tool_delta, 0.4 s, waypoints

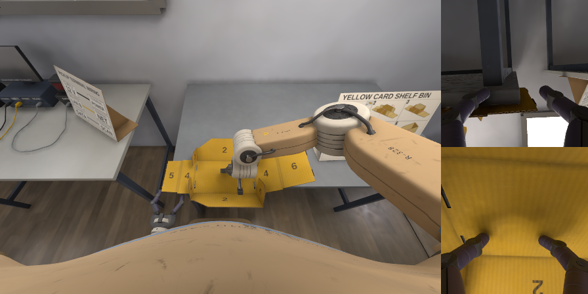R 65 616 271, -1 94 35, -100 -1 0, 69, tips 0 -44 146, 0 42 146. L -216 656 189, -1 24 97, -100 -1 -1, 70, tips 0 43 146, 0 -43 147. Base. Head 0 57. Camera 1435, 0 84 54, 100 0 0

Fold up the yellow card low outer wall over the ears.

R504500507501501500502t500503500i500505502 L464503499510518495501t500501500i500500500 B500500500
